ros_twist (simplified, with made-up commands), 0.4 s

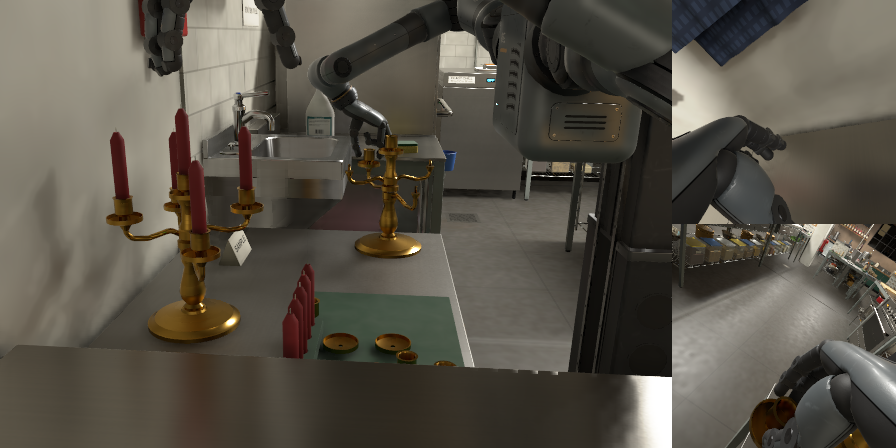R 363 -457 1004, 1 -15 -99, -100 -5 0, 35, tips 16 21 124, 26 72 125, 6 72 125, -13 40 66. L 461 490 1261, 0 0 -100, -82 -58 0, 96, tips 17 13 122, 29 -106 123, 6 -107 125, -18 -107 121. Base. Camera 321 1035 1280, 8 -95 -30, -100 -8 1

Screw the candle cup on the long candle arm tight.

right_twist: {linear: {x: -0.001, y: 0.003, z: 0.000}, angular: {x: 0.00, y: 0.00, z: 0.00}}
right_gripper: {position: 0.021}
right_thumb: {thumb_x: 0.000, thumb_y: 0.020, thumb_z: 0.000}
right_index: {index_x: -0.001, index_y: -0.019, index_z: 0.000}
right_middle: {middle_x: 0.000, middle_y: -0.013, middle_z: 0.000}
right_ring: {ring_x: 0.000, ring_y: 0.000, ring_z: 0.000}
left_twist: {linear: {x: 0.000, y: 0.000, z: 0.000}, angular: {x: 0.00, y: 0.00, z: 0.00}}
left_gripper: {position: 0.096}
left_thumb: {thumb_x: 0.000, thumb_y: 0.000, thumb_z: 0.000}
left_index: {index_x: 0.000, index_y: 0.000, index_z: 0.000}
left_middle: {middle_x: 0.000, middle_y: 0.000, middle_z: 0.000}
left_ring: {ring_x: 0.000, ring_y: 0.000, ring_z: 0.000}
cmd_vel: {linear: {x: 0.000, y: 0.000}, angular: {z: 0.000}}
